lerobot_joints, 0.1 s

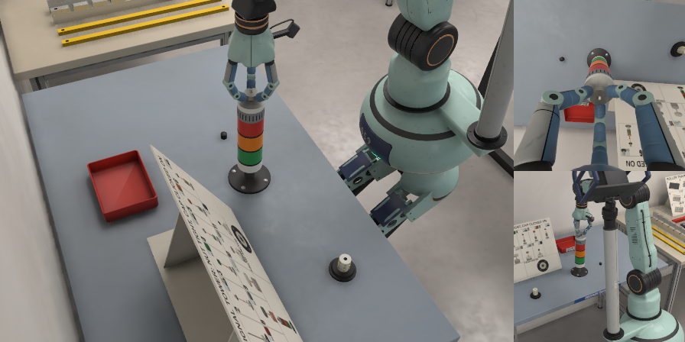R joints -8 3 95 -1 71 -57, 426 55 1038, -1 1 -100, 42 91 0, 22, tips 0 -19 146, 17 9 146, -16 10 146. Torso joints 166. Base. Camera 769 804 1712, -29 -61 -74, -91 41 2
{"j1.pos": -7.6, "j2.pos": 3.2, "j3.pos": 94.8, "j4.pos": -1.2, "j5.pos": 71.4, "j6.pos": -57.4, "grip.pos": 15, "thumb_x.pos": 0.0, "thumb_y.pos": -19.1, "thumb_z.pos": 145.6, "index_x.pos": 16.5, "index_y.pos": 9.2, "index_z.pos": 145.8, "middle_x.pos": -15.7, "middle_y.pos": 10.2, "middle_z.pos": 145.6, "t1.pos": 166.4, "forward.pos": 0.0, "left.pos": 0.0, "turn_left.pos": 0.0}

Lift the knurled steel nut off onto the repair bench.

{"j1.pos": -7.6, "j2.pos": 3.0, "j3.pos": 94.8, "j4.pos": -1.2, "j5.pos": 71.3, "j6.pos": -84.9, "grip.pos": 5, "thumb_x.pos": 0.0, "thumb_y.pos": -5.0, "thumb_z.pos": 138.6, "index_x.pos": -1.7, "index_y.pos": -2.5, "index_z.pos": 134.8, "middle_x.pos": 3.2, "middle_y.pos": 0.2, "middle_z.pos": 134.8, "t1.pos": 166.4, "forward.pos": -0.2, "left.pos": 0.2, "turn_left.pos": 0.0}
